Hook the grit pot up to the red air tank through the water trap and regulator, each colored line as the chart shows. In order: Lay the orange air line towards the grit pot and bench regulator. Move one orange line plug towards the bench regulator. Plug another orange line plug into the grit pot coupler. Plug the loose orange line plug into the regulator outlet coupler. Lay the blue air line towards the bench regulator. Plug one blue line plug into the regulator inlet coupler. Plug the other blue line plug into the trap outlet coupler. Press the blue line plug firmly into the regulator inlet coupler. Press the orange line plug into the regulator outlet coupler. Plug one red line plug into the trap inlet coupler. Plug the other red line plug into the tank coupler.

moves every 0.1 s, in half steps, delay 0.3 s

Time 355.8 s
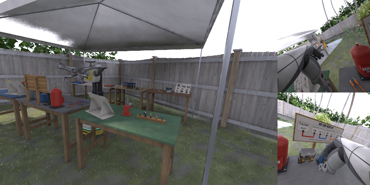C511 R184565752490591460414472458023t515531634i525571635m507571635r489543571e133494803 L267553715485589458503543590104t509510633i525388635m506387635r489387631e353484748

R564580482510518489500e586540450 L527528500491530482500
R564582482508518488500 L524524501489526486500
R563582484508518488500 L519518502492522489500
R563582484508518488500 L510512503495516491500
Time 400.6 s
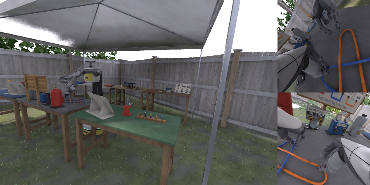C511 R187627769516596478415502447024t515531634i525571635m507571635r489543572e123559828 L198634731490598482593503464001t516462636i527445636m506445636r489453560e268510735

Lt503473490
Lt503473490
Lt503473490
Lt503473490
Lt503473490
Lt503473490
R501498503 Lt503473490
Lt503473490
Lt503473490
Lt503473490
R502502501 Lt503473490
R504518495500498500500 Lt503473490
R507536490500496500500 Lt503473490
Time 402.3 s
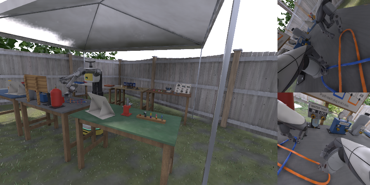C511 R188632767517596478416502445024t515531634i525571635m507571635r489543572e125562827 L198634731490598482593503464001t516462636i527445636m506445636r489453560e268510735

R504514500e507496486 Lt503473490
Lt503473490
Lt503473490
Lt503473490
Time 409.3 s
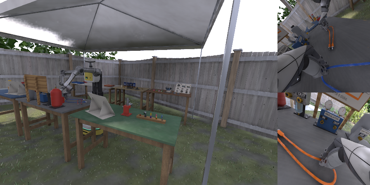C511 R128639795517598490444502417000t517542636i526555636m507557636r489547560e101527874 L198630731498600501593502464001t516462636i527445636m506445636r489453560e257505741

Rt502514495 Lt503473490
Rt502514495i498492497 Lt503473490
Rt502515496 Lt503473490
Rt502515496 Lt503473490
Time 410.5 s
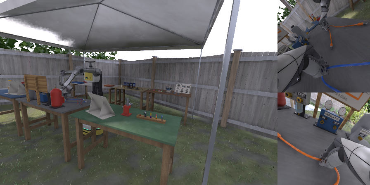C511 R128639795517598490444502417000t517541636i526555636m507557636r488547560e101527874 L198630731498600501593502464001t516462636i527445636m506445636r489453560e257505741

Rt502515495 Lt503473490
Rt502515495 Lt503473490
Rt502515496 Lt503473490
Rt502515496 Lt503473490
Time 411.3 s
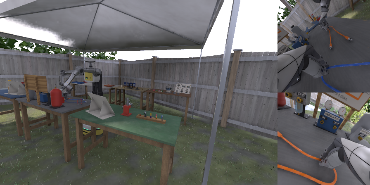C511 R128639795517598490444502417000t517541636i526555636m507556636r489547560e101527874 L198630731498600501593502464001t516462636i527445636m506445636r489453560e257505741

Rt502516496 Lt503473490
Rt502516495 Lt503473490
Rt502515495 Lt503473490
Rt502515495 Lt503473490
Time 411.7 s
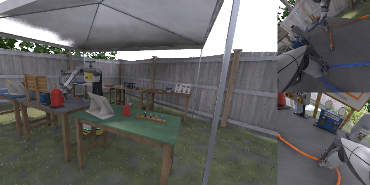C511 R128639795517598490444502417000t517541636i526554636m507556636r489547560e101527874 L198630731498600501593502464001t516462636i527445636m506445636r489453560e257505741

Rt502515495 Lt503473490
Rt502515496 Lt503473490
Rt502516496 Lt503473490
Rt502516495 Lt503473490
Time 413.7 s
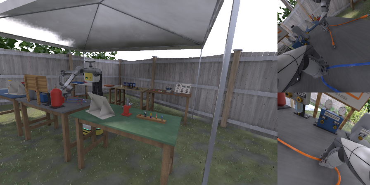C511 R128640795517598490444502417000t517541636i526554636m507557636r489547560e101527874 L198631731497600500593503464001t516462636i527445636m506445636r489453560e257506740

Rt502516495 L504526502491500505500t503473490
Rt502515495 L504516502t503473490
Rt502515495 Lt503473490
Rt502515495 Lt503473490
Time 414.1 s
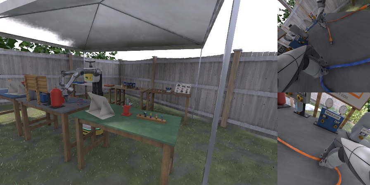C511 R128641795517598491444502417000t517541636i526554636m507557636r489547560e101529874 L198639731495600494593503464001t516462636i527445636m506445636r489453560e259513739

Rt502515496 Lt503473490
Rt502515496 Lt503473490
R491496500t502516495 L502498501t503477492i496510496m500508495r500500501
R475492501t502515495e498494513 Lt501490496i498499499m500498498r500502505
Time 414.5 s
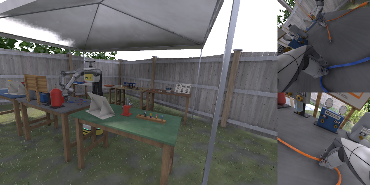C511 R128641795517598490444502417000t517541636i526554636m507557636r489547560e101529874 L198641731494600492593503464001t516462636i527445636m506445636r489453560e261516738

R460488501t502515495e498490517 Lt499503498i500488501m500488499r500501507
R450486502500498500500t502515495 Lt499506499i500485500m500485500r500502509
R446486501t502515496 L504486506t499508499i499488498m500486501
R446488501t502515496 L508468511t499506500i500491499m500494501
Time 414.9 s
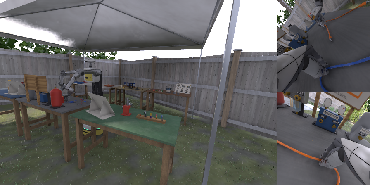C511 R124640795517598491444502417000t517541636i526554636m507557636r489547560e101529875 L198641731494600492593503464003t516463635i526445636m507443635r489455564e261516738

R446490501500498500500t502516496 L521444512499494502500t500502500i500497500m500499500r500501501
R446492501t502515495 L535424510500488504500
R446494501t502516495m499493497 L550422502500480509500t500499500
R446498501t502518494i497492497m499492496 L560434487499472511500
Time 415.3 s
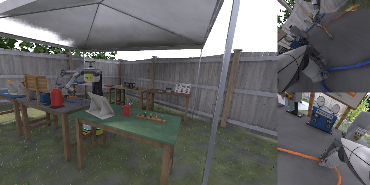C511 R112638795517598491445502417000t517541636i526554636m507557636r489547560e101524877 L199636732494599492593503464025t515470634i525430635m507428636r489456571e262512738

R448502502t502516495i498493498m500493497 L568452479501466512500
R446504501500498500500t502518494i498492497m500493496 L571464481502464510500
R446506501t502520493i497491496m499492495 L577476497506466505500
R446506501t503522492i497489496m499491495 L584488518512468499500
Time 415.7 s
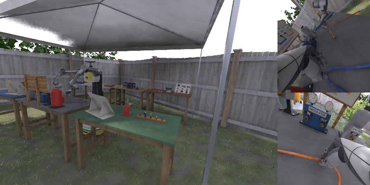C511 R100638795518598491445502416000t517541636i526554636m507557636r489547560e101520875 L209621731489599489598509481024t515469634i526429636m507429635r489457571e282501731

R456506503t503523492i496488496m499490495 L586502539518470495500
R470502503t503525490i496487495m499489494 L585516554525474494500
R484500501t503525490 L584522561527476495500
R493500501t503522492i496489496m498491496 L584524561528476493500
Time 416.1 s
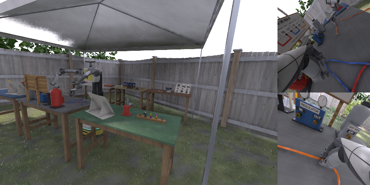C511 R088640795518598491446502416000t517543635i527555636m507556636r488547560e101517867 L226617731490599492599511507024t515469634i526429636m507429635r489457571e312506729

Rt502516495i497492497m499494498 L576520554525480494500
Rt502514496i498493498m499495498 L564518547521482497500
Rt502514495 L549514537516486499500
R502498501t502515495 L533508525512492499500
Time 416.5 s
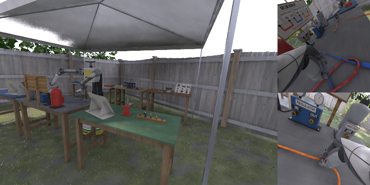C511 R085640796518598491446502416000t517542636i526555636m507556636r489547560e101517863 L244622744494599510596503527024t515469634i526429636m507429635r489457571e331512732

Rt502514496 L517504515507496499500
Rt502514496
Rt502514496 L503500504
Rt502514496
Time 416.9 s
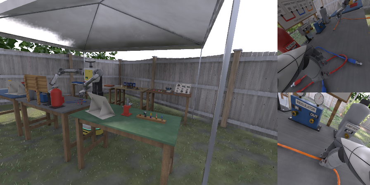C511 R085640796518598491446502416000t517542635i527555636m507556636r489547560e101517863 L253624751494598519594499535024t515469634i526429636m507429635r489457571e341515736

Rt502514496
R504498502500498500500t502514496
Rt502514496
R502498501t502514496
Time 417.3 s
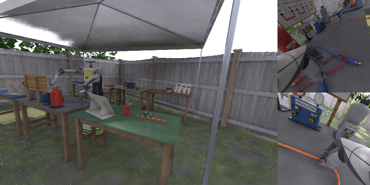C511 R085640796518598491446502416000t517542636i527555636m507557636r489547560e101517863 L253624751494598520593498536024t515469634i526429636m507429635r489457571e341515736

Rt502514496
Rt502514496
Rt502514495
Rt502514495
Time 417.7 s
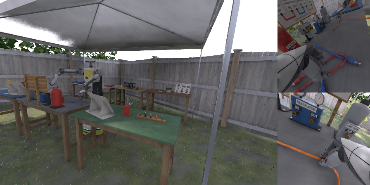C511 R085640796518598491447502415000t517542636i527555636m507557636r489547560e101517863 L253624751494598520593498536024t515469634i526429636m507429635r489457571e341515736

Rt502514495
Rt502514496
Rt502514496
Rt502514496
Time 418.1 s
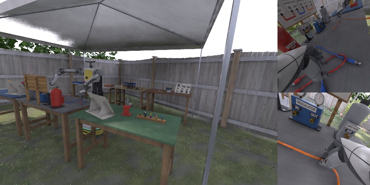C511 R085640796518598491447502415000t517542635i527555636m507557636r488547560e101516863 L253624752494598520593498536024t515469634i526429636m507429635r489457571e341515736

Rt502514496
Rt502514496
Rt502514496
Rt502514496
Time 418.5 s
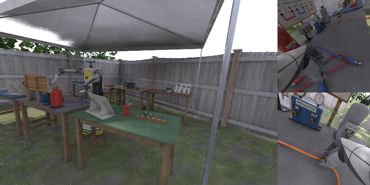C511 R085640796518598491447502415000t517542636i527555636m507557636r489547560e101516863 L253624751494598520593498536024t515469634i526429636m507429635r489457571e341515736

Rt502514496
Rt502514496
Rt502514495
Rt502514495
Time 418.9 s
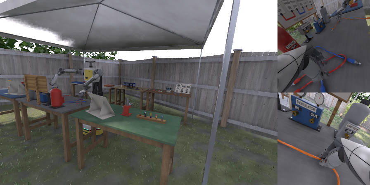C511 R085640796518598491447502415000t517542636i527555636m507557636r489547560e101516863 L253624751494598520593498536024t515469634i526429636m507429635r489457571e341515736

Rt502514495
Rt502514496
Rt502514496
Rt502514496
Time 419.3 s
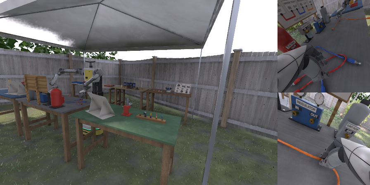C511 R085640796518598491447502415000t517542635i527555636m507557636r489547560e101516863 L253624751494598520593498536024t515469634i526429636m507429635r489457571e341515736

Rt502514496
Rt501510497i498496499m500497498r500499501
R503498499t499498498i499506500m500506499r501499505
R501498498t498489499i500512500m500513499r501497510
R501496498t498488499i500516500m500515500
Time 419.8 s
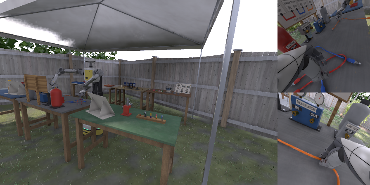C511 R085640796518598491447502415000t517542636i527555636m507557636r489547560e101516863 L253624751494598520593498536024t515469634i526429636m507429635r489457571e341515736

R501480507t498489499i500513499m500510500
R503460517t499493499i499507499r500500502
R509442533498510499500
R519430547498520499500
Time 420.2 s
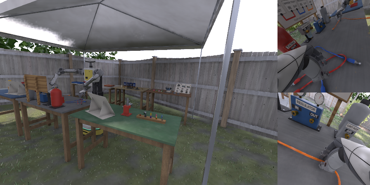C511 R084640795518598491447502415018t516533635i526565637m507568635r490543569e101516862 L253624751494598520593498536024t515469634i526429636m507429635r489457571e341515736

R531444555497528496500t500501499
R541464553497532496500t500502500e507504597
R543480549497536496500t500503500e508504571
R541482544496538498500t500503501e509500551
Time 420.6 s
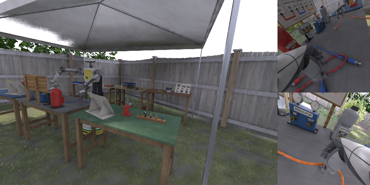C511 R086629801517598489441502419030t514526634i525572636m507572635r489543571e101508874 L253624751494598520593498535024t515469634i526429636m507429635r489457571e341515736

R542484542496538498500
R543486545496536498500t500503499i500497499m500498499
R542484547496536500500t500501500i501500500m500499500
R544486548496538500500
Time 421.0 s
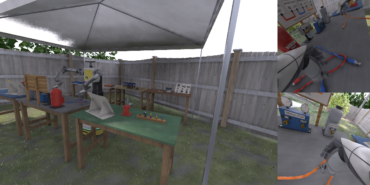C511 R094623812516597482422501438028t515528634i525572636m507572635r489543571e103507892 L253624752494598520593498536024t515469634i526429636m507429635r489457571e341515736

R544488546496538498500
R544490546498538499500
R543494545498536499500
R544498546500536500500
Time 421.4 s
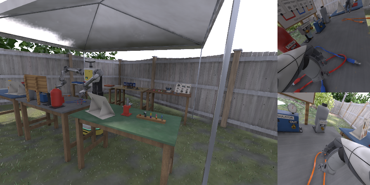C511 R102620821510596475408500462025t515530634i526571635m507571635r489543571e105506898 L253624752494598520593498536024t515469634i526429636m507429635r489457571e341515736

R544502546503538499500
R544506546504538500500
R544512543504538500500i499500500
R544514543505538498500
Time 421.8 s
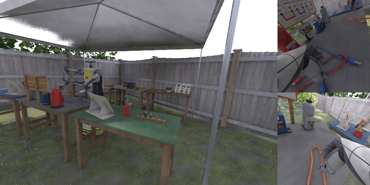C511 R111618830503596471401500489025t515530634i526572636m507571635r489543571e105507899 L253624751494598520593498536024t515469634i526429636m507429635r489457571e341515736

R544514543506538496500
R545514544506538496500
R544516546506538496500e493546472
R543516545506536496500
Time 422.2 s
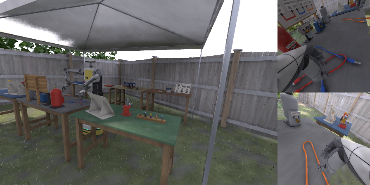C511 R119620840495596473402500518026t515530634i525572636m507571635r489543571e103515895 L253624751494598520593498536024t515469634i526429636m507429635r489457571e341515736

R544514543506536496500
R544514543506536496500
R538514541506534496500
R533512534504530497500
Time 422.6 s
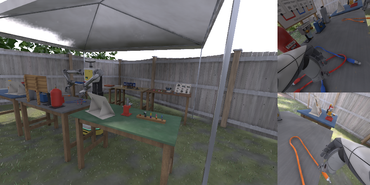C511 R128622849490597477410502544026t515530634i525572636m507571635r489543571e102525891 L253624751494598520593498536024t515469634i526429636m507429635r489457571e341515736

R525508526504522497500
R517504515502512496500
R509502509501506498500
hold
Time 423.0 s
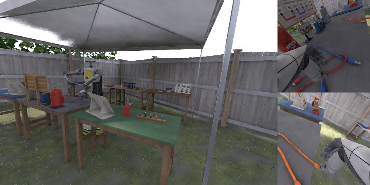C511 R135625857487598482424502565026t515530634i525572636m507571635r489543571e103533889 L253624751494598520593498536024t515469634i526429636m507429635r489457571e341515736

R503500504
hold
hold
R498514499503504499500
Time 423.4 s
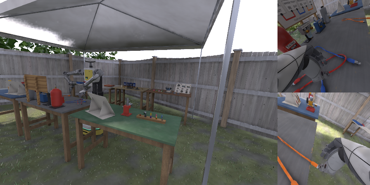C511 R137626860487598484428502570026t515530634i525572636m507571635r489543571e103535889 L253624751494598520593498536024t515469634i526429636m507429635r489457571e341515736

R494532495504508495500
R490542493505512494500
R490546493505512494500
R494548495504508495500
R495546496504504497500
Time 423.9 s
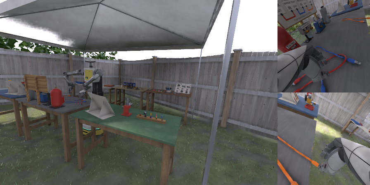C511 R136631859489598487431502573026t515530634i525572636m507571635r489543571e104537888 L253624751494598520593498536024t515469634i526429636m507429635r489457571e341515736

R496536498
R498522499
R502510501
R502504501
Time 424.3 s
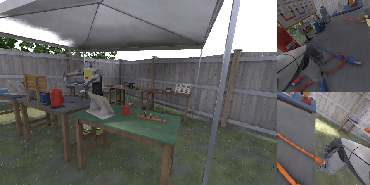C511 R135641858491599491436501576026t515530634i525572636m507571635r489543571e105543887 L253624751494598520593498536024t515469634i526429636m507429635r489457571e341515736

hold
hold
hold
R500502500
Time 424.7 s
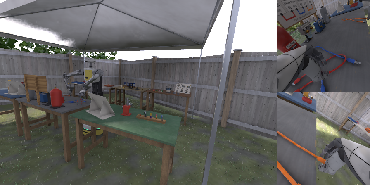C511 R134644858491599491435501576026t515530634i525572636m507571635r489543571e105545886 L253624751494598520593498536024t515469634i526429636m507429635r489457571e341515736

R497508501
R499506502
hold
hold
Rt501503500i500496500m500497500
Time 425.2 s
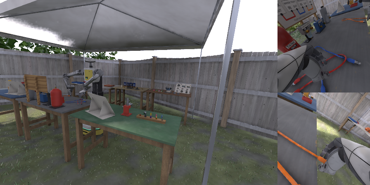C511 R134645857491599491435501576026t515530634i525572636m507571635r489543571e105546886 L253624751494598520593498536024t515469634i526429636m507429635r489457571e341515736

Rt501505500i500495500m500495500
Ri500494500
Rt501504500i500494500m500495500
Rt501504500i500494500m500495500
R502494501t501504500i500494500m500495500
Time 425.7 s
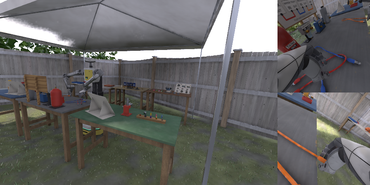C511 R134645857491599491435502576018t516533634i525568636m507568635r489543571e105546886 L253624751494598520593498536024t515469634i526429636m507429635r489457571e341515736

R503478499t500499500i500499499m500495500
R505462494500504500500t500499500i500500499m500495500
R512464475500514500500t501506499i500496499m500499499
R520476454500524500500t501515496i499491498m500496497r500500498
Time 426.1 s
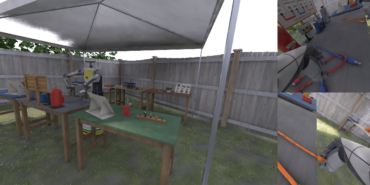C511 R134644857491599491435501576010t516536635i526562636m507562635r489543571e105545886 L253624751494598520593498536024t515469634i526429636m507429635r489457571e341515736

R522490444499528502500t502522492i498487496m499493495r500500497
R523496442499528502500t502522492i497486495m499491496r500500497 L502500501
R524498445498528499500t501517493i497488495r500500497
R524498445498530499500t501513495i498491497r500500497e511528450
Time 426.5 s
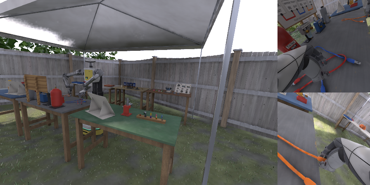C511 R137638850490599491445502584005t517539634i526561636m507559634r489543570e105545883 L253624752494598520593498536024t515469634i526429636m507429635r489457571e341515736

R524498445499530502500t501513494r500500497e508518437
R524498445499528502500t501514494i498490496r500500497e506504427
R522498444500528500500t501514494m500496498r500501497e506500432
R522498444498528499500t501514495r500501497e509498435
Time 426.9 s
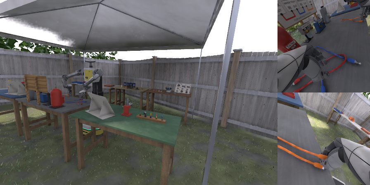C511 R141637838488599494465502594000t518547632i525557635m506554632r490544566e107552873 L253624752494598520593498536024t515469634i526429636m507429635r489457571e341515736

R522498444498528499500t501514494i497490496e511500441
R522498446500528500500t501514494r500501498e515510450
R522506450500526500500t501514494i497489496
R521514457497522501500t501514494r499501499
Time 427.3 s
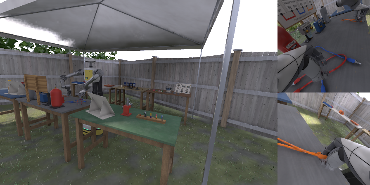C511 R146637826486599496486502599000t518548632i526557635m506553632r489544562e108553858 L253624751494598520593498536024t515469634i526429636m507429635r489457571e341515736

R514518471497516501500t501514494r499502499
R507518486498508499500t501514494
R502514496498504499500t500511495i498490496m500497499
R500506500t500505499i499493498m500500501
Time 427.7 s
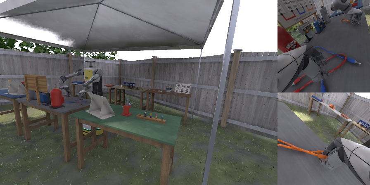C511 R150639815485599499504502600000t518548632i525557635m506553632r489546561e112557849 L254624751494598520593498536024t515469634i526429636m507429635r489457571e341515736

Rt499503499i499494498m500501501
R502498501t500504499
Rt500505498
Rt500506498
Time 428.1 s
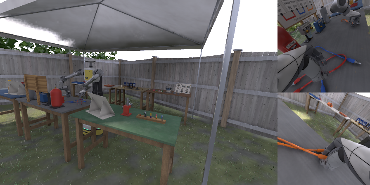C511 R151642814485599499508502600000t518546632i526557635m507554633r489547560e113559848 L254624751494598520593498536024t515469634i526429636m507429635r489457571e341515736

R500496500t500506498
R501482489501504498500t500505498
R501468474500510496500t500505498
R496468449500518496500t500505498
R488478428499524497500t500505499i499494498e508486455
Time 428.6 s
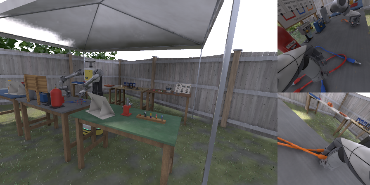C511 R151641814485599499508502600000t518546633i526557635m506554633r489547560e113559848 L254624751494598520593498536024t515469634i526429636m507429635r489457571e341515736

R484488414499526497500t500506498i498493498m500499500e514484443
R480494413499526497500t500509497i498492497m500498499e521490443
R479496414498526499500t501511496i497491497m500497499
R478498416497528501500t501513495i497490496m500496498
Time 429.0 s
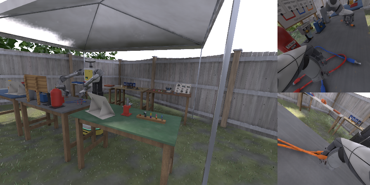C511 R149636801488599501522502597000t518546633i526556635m506554633r489547560e114556843 L254624751494598520593498536024t515469634i526429636m507429635r489457571e341515736

R479498419497528501500t501515494i497489496
R482498427496524500500t501517493i497487495m499495498
R496498485497506501500t501517493
R510498549497486501500t501517493
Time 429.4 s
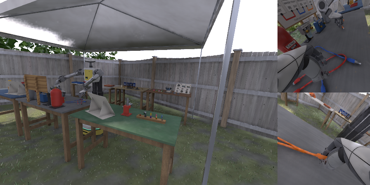C511 R145636782490599504542501591000t518546633i525556636m507553633r489547560e119555831 L254624751494598520593498536024t515469634i526429636m507429635r489457571e341515736

R518500587499476502500t501514494i498488495m500497498
R519500594499474502500t501516494i497487495m500496498
R520500592500474500500t501517493i497487494
R521502590502474501500t502517493
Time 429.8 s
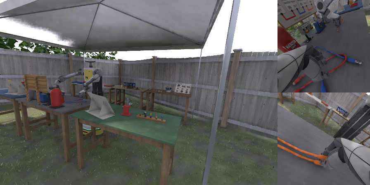C511 R144635782489599502542502591000t518547633i525556636m506551633r489547560e120555829 L254624751494598520593498536024t515469634i526429636m507429635r489457571e341515736

R517514579504476502500t502518492m500496497
R514524567504480502500t502518492
R509526546502488501500t501514494i496489496m500497498
R503520526502494501500t501512495i496490496m500498499
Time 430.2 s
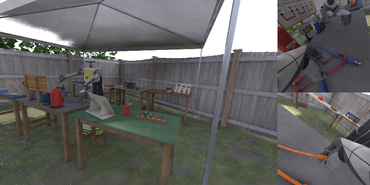C511 R149636801488599500524503597000t518547633i526555635m506551633r489547560e114554840 L254624751494598520593498536024t515469634i526429636m507429635r489457571e341515736

R501514512t500510497i497491497m500499500
R502506505t500505498i498492497m500501500
Rt500506498m500501500
Rt500506498
